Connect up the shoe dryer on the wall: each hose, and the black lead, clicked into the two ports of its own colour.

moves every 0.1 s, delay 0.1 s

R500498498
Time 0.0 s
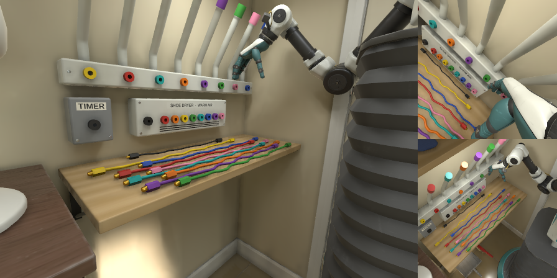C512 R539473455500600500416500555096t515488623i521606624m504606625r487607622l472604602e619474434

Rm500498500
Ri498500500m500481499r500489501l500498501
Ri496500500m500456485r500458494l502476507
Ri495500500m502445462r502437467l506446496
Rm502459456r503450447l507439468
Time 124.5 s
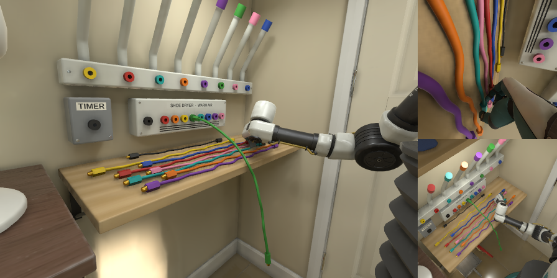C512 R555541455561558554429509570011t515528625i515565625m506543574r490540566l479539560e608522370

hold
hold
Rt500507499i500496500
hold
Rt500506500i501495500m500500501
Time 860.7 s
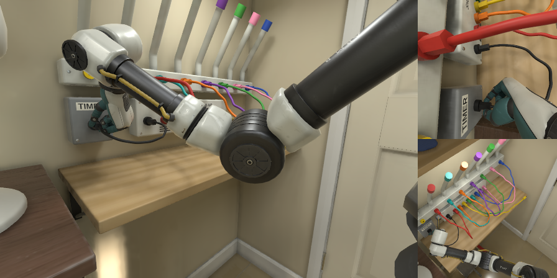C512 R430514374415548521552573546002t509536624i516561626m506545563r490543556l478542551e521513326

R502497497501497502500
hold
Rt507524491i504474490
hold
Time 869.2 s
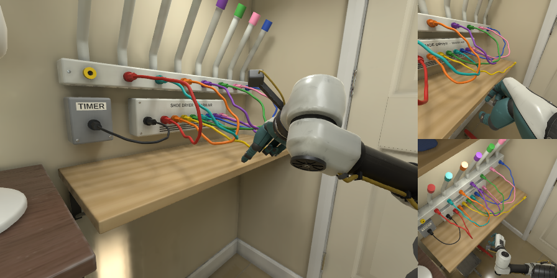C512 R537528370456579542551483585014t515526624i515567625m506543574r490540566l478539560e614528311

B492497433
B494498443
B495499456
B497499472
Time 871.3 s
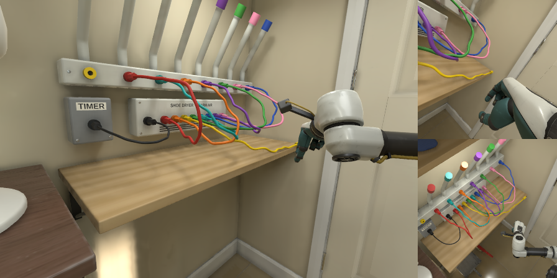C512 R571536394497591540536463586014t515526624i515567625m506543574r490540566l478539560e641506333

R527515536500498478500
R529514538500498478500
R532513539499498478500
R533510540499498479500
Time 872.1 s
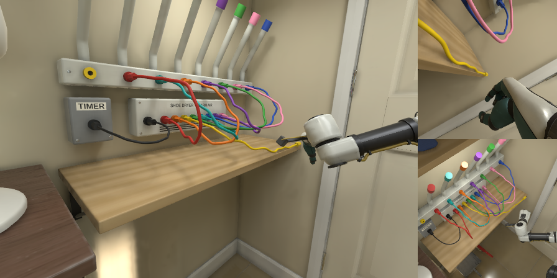C512 R597545423544582537507456590014t515526624i515567625m506543574r490540566l478539560e642489346

R527497533493495481500
R521494530492493482500
R515492528491492483500
R508489525490490484500
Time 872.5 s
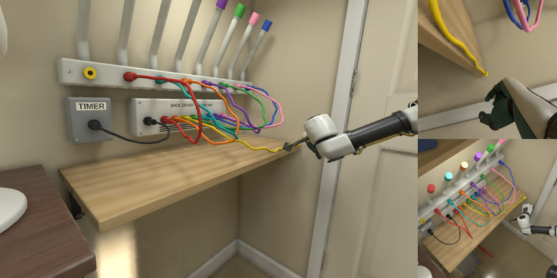C512 R607543436561572532488468594014t515526624i515567625m506543574r490540566l478539560e640483351

R503489522489489485500
R497487520489488486500
R493487518489487487500
R489486517490485489500
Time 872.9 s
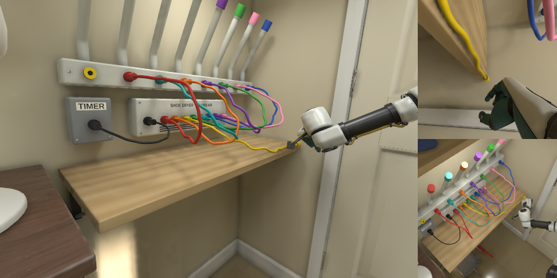C512 R606539443568566532472484595014t515526624i515567625m506543574r490540566l478539560e637481354

R487485516490484490500
R485484516491483490500
R483483517492483490500
R483485518494483491500
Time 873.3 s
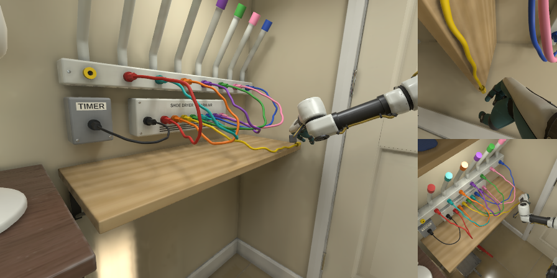C512 R600534451569561539449502586014t515526624i515567625m506543574r490540566l478539560e635479356

R483487520495484493500
R488492518497488495500
R492497514499493497500
R496499508500497498500
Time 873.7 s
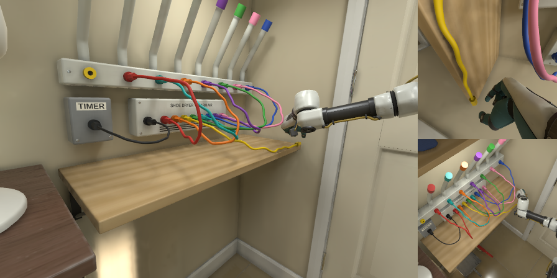C512 R596532458567559546438509578014t515526624i515567625m506543574r490540566l478539560e629487355

R498499503
hold
hold
hold
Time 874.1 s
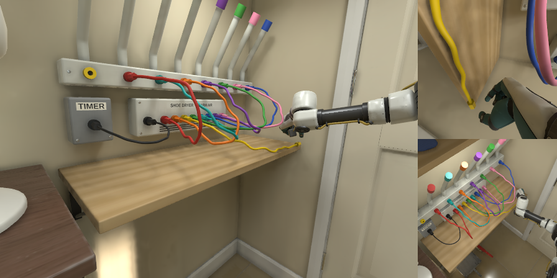C512 R595532459567559546438509578014t515526624i515567625m506543574r490540566l478539560e627490355

hold
hold
R501497498
R502496498
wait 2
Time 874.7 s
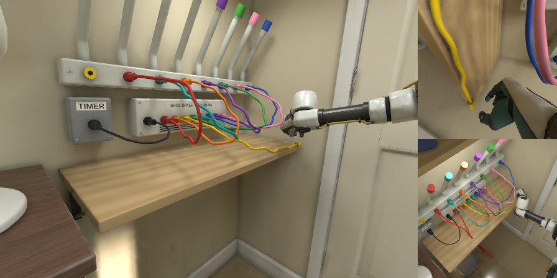C512 R596532459567559546438509578014t515526624i515567625m506543574r490540566l478539560e628489355

R501498498
hold
R501499498500499500500t500497500i500504500
R503503500500498500500
R505509501499497500500i500503500
R506516502499497501500
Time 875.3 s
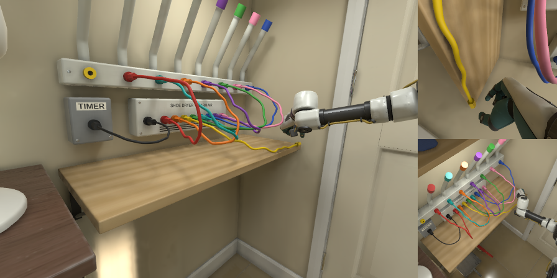C512 R596533459566559547437509577018t515524624i515570625m506543574r490540566l478539560e629489355

R505520501499497501500
R503518500
R501512499500498500500
R500506498
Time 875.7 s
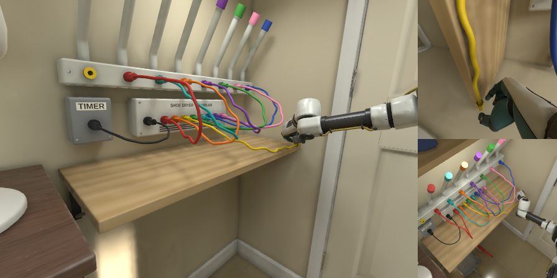C512 R598541460564560548434510575018t515523624i515570625m506543574r490540566l478539560e627494353

hold
hold
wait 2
R500499499t500505500i500495500
R499499499
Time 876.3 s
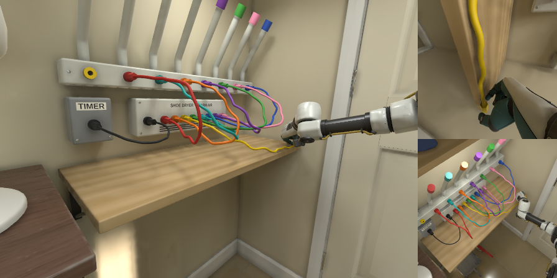C512 R598541460564560549434510574018t515524624i515571625m506543574r490540566l478539560e627495353

R499499499t500505500i500495500
R499499499t500504500i501494500
Rt500504500i501494500
Rt500504500i501493500
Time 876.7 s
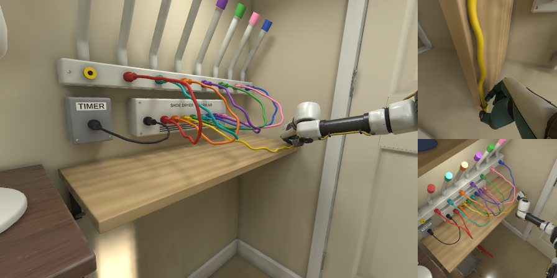C512 R597541460563560549434510574010t515529624i515566626m506543574r490540566l478539560e626496352

Rt500504500i501492499
Rt500499500i501492499
Rt500505499i501492498
Rt502516495i503483494m500500497r500500498l501500497
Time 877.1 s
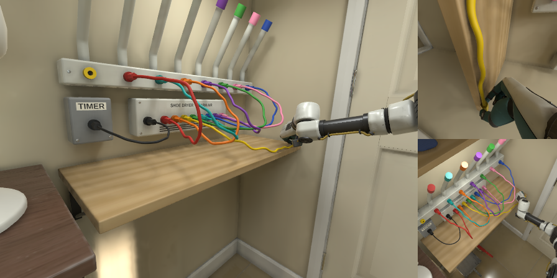C512 R597541460563560549433510574007t515530625i515561626m506543574r490540566l478539560e626496352

Rt503527490i505475489r500500497
Rt503529488i505473488m500500497
Rm500500497r500500497l501500497
Rm500500497r500500497
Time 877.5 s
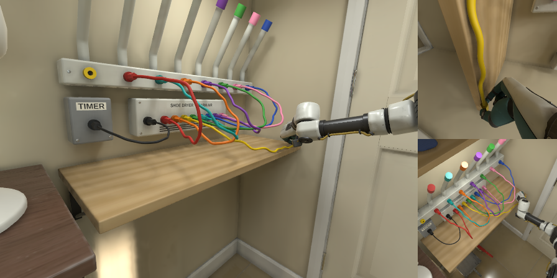C512 R597541460563560549433510574003t515533624i516559625m506544571r490540563l479539557e626496352

Ri505473488m500500497
R501496498m500500497r500500497l500500498
R501493497
R501487496m500500497r500501497l500500498
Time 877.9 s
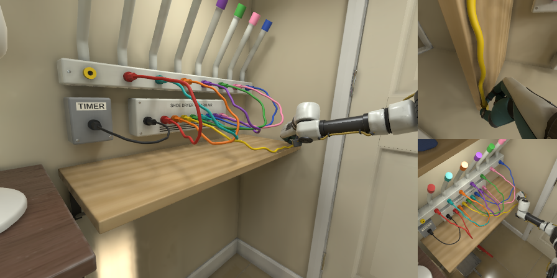C512 R597541460564560549434510574003t515533624i516560626m506544567r490540559l479539554e627495353

R501482495t502520493i503480492m500500497l500501498
R501481495t501512496i502487496m500500497r500501498
R501484495m500501498r500501498
R500488496m500501498l500501499
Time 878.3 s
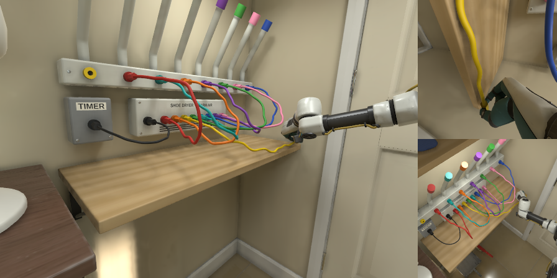C512 R597536459563560549433510574004t516533624i516560626m507544564r490541557l479540552e631487355

R500492497r499501499
R501495497
hold
R501497498
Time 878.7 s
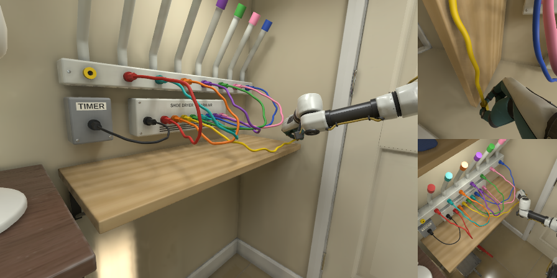C512 R597534458564560549434510574005t516533624i516560626m507545563r490542556l478541551e632484356

hold
hold
R500498494500501499500
R500498488500502497500t500513496i502485495r500501500l500501500
R499499477499504494500
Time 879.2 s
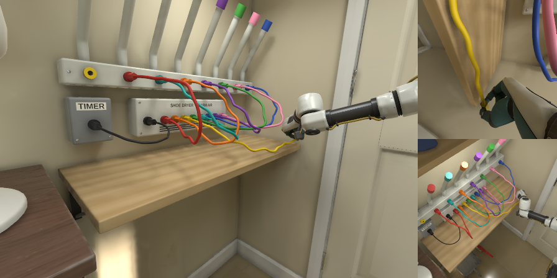C512 R597534457564559549434510575005t516533624i516560626m507545563r490542556l478541551e632484355

R498498468499504492500
R494497456498504490500
R490494450499503488500t500517494i503482493
R483491446498500489500t501520493i504479492
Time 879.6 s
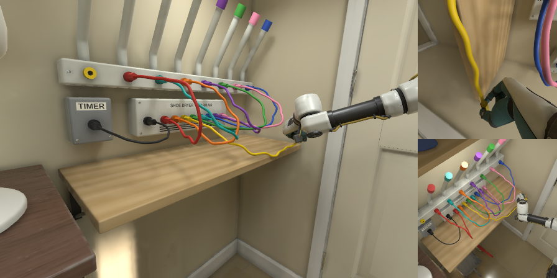C512 R596534445572553545439518577005t516533624i515560626m507545563r490543556l478542551e635480356

R477489448498496490500t501523491i504477490
R471487451498492493500t502526489i505474488
R467489453498489495500t503529488i502472486
R463490455497485498500t506529487i500471485
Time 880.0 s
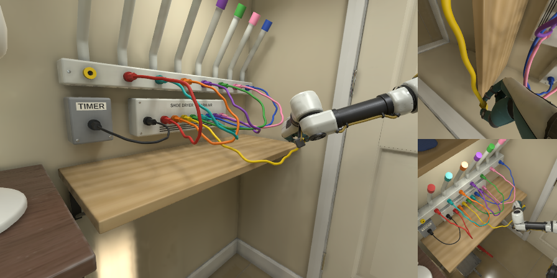C512 R585530425574545550436527571004t513533624i517559626m507545562r490543556l478542551e636483354

R462492457497483499500
R462493460496482501500i506472486
R464495461496482503500
R464495461495481504500t501523491i504478491
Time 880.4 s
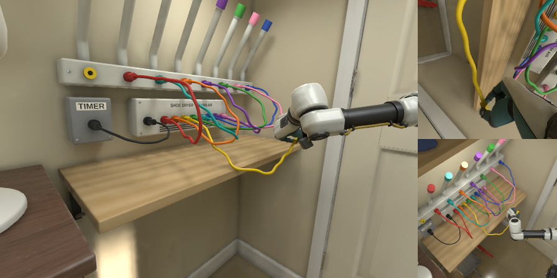C512 R572528412563547561423530556003t517533624i516559625m507545562r490543556l478542551e636493348

R466497461495481505500t499514495i502486495r500501499l500500499
R467497462494482506500t499514496i502487496
R468497463494483507500
R468497463493483508500t500516495i502485495l501500500
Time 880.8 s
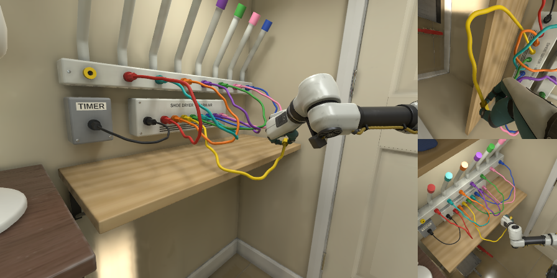C512 R557527397541556572409527532004t516533624i515560626m507545562r490543555l477542550e637497345

R467498463493483508500t500514496i502486495
R467498464492483507500
R467499465491484508500
R466498465491484507500t500514495
